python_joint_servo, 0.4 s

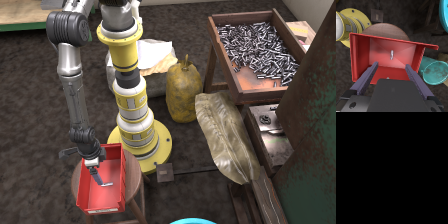R joints 60 56 35 71 0 18 -106, 230 -392 584, 0 0 -100, 73 -69 0, 79. Camera 672 -551 1424, -39 49 -78, 79 62 0
arm.servo_j([1.039, 0.980, 0.611, 1.241, -0.006, 0.308, -1.847])
arm.gripper.move(0.079)

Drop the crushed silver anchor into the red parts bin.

arm.servo_j([1.037, 0.842, 0.610, 1.334, -0.004, 0.352, -1.847])
arm.gripper.move(0.080)
